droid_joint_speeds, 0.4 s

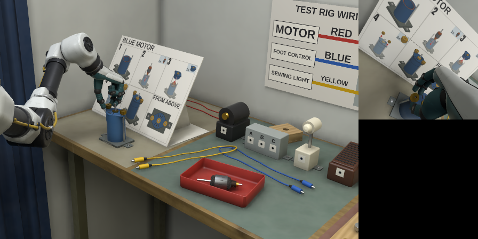R joints 56 -3 63 -27 -88 39, 669 -270 978, -1 0 -100, 73 -68 -1, 21, tips 14 28 124, 24 64 125, 6 65 125, -10 41 59, -22 41 54. Torso joints 329. Base. Camera -664 -590 1477, 92 7 -38, 8 -100 2

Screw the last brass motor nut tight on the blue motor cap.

[0.00, 0.44, 0.24, 1.64, -0.04, -1.93, 0.83, 0.004, 0.011, 0.000, 0.000, -0.011, 0.001, 0.000, -0.013, 0.000, 0.000, -0.004, 0.012, 0.002, -0.004, 0.013, 0.000, 0.000, 0.000, 0.000]
